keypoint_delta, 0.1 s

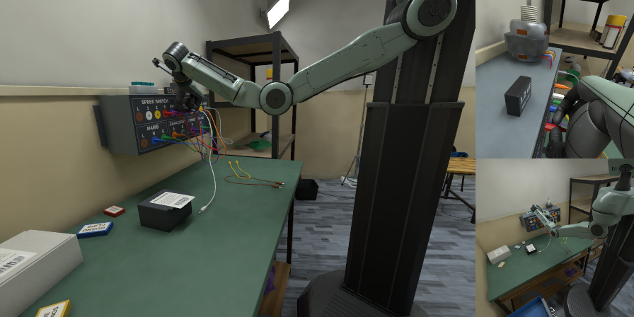R -231 59 926, -38 88 28, 50 -7 86, 0, tips 20 43 129, 25 68 132, 8 54 76, -13 51 67. Base. Camera 1173, -1 28 96, 100 3 0

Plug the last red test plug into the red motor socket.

R525484494498500497502500505t500497499i499503500m500501501r500500500 B500500500
